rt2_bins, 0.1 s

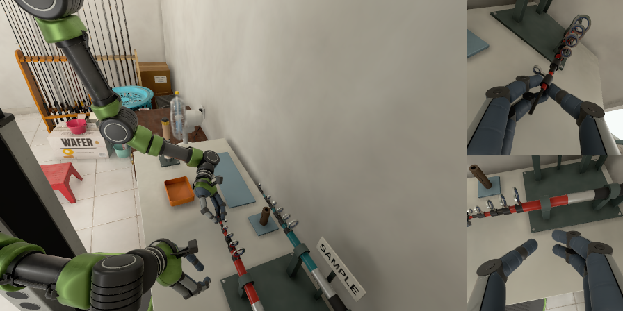R 482 -180 177, 61 16 -78, 28 -96 2, 20, tips 0 -19 145, 12 18 146, -12 17 147. L 514 57 80, 44 -77 -46, -66 -62 43, 0, tips 0 9 144, 12 -11 147, -12 -2 144. Base. Camera 512 -447 747, 5 79 -61, 100 0 9

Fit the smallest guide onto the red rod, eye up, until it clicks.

0 128 128 128 128 128 128 215 128 128 128 128 128 128 128 128 128 128 128 128 133 116 126 254 128 128 128 128 128 128 128 128 128 128 128 128
